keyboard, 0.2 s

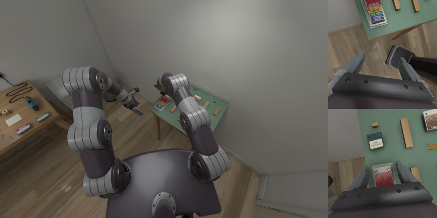R 42 694 632, 32 87 39, 78 0 -63, 75. L -176 650 447, 43 90 8, 38 -10 -92, 94. Base. Camera 761, 0 83 56, 100 0 0

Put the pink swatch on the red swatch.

R> d25 r16 s22
